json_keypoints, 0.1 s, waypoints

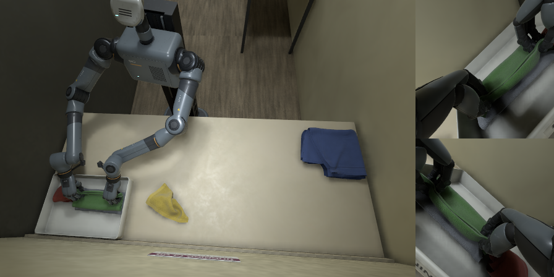R 758 -228 48, 10 5 -99, 94 33 12, 4, tips 17 39 123, 25 59 125, 6 59 125, -13 54 121. L 726 -48 46, 11 0 -99, -99 1 -11, 4, tips 18 -39 122, 25 -59 124, 6 -59 124, -13 -54 121. Base. Camera 745 504 1196, -36 -13 -92, -26 96 -4
{"right": {"points": [745.1, -234.1, 167.1, 746.3, -232.0, 46.5, 769.0, -224.1, 49.3], "thumb": [16.9, 38.6, 122.7], "index": [24.6, 59.4, 124.5], "middle": [5.6, 59.1, 124.6], "ring": [-13.1, 53.5, 121.4]}, "left": {"points": [713.7, -48.1, 165.1, 714.5, -47.7, 44.5, 738.2, -47.9, 47.1], "thumb": [17.9, -39.0, 121.9], "index": [24.6, -59.4, 124.1], "middle": [5.6, -59.3, 124.1], "ring": [-13.2, -54.4, 121.2]}, "base": [0.0, 0.0, 0.000]}

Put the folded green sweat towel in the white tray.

{"right": {"points": [742.4, -234.3, 167.9, 745.1, -232.4, 47.6, 763.8, -225.7, 49.7], "thumb": [17.9, 42.5, 121.8], "index": [24.6, 55.3, 123.5], "middle": [5.6, 57.1, 123.6], "ring": [-13.1, 56.5, 121.4]}, "left": {"points": [710.3, -46.7, 164.7, 714.8, -46.9, 44.4, 734.7, -47.1, 46.8], "thumb": [17.9, -41.0, 120.9], "index": [24.6, -56.4, 123.1], "middle": [5.6, -58.3, 123.1], "ring": [-13.2, -57.4, 121.2]}, "base": [0.2, 0.0, 0.000]}
